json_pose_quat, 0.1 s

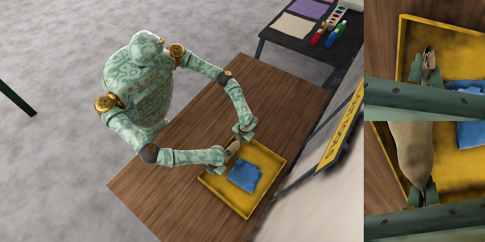R 610 -78 45, -1 0 -100, 100 -4 -1, 7. L 621 167 44, -1 0 -100, 100 -4 -1, 9. Base. Camera 769 -437 1106, -39 39 -83, 76 65 -5
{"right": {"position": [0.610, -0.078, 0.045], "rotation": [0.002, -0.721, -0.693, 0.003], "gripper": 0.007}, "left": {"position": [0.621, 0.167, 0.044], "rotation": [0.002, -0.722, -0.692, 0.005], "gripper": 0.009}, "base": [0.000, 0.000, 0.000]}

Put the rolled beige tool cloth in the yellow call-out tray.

{"right": {"position": [0.616, -0.075, 0.025], "rotation": [0.003, -0.720, -0.694, -0.002], "gripper": 0.003}, "left": {"position": [0.626, 0.165, 0.023], "rotation": [-0.002, -0.722, -0.692, 0.006], "gripper": 0.005}}
